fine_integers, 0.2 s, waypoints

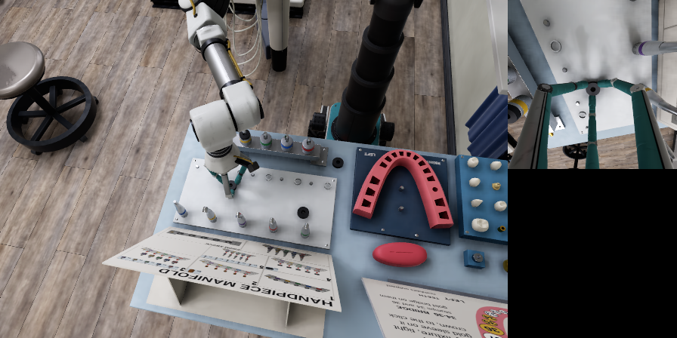R 556 -355 12, 0 0 -100, 73 -69 0, 23, tips 0 -16 199, 16 9 199, -17 10 199. Base. Camera 905 -146 868, -42 -17 -89, -22 97 -8
55576,-35477,1176,28854,12408,8,2337,0,-1622,19911,1575,901,19937,-1730,984,19948,0,0,0

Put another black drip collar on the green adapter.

55569,-35481,1071,28840,12391,71,865,0,-843,19693,487,271,19606,-577,311,19608,8,50,1
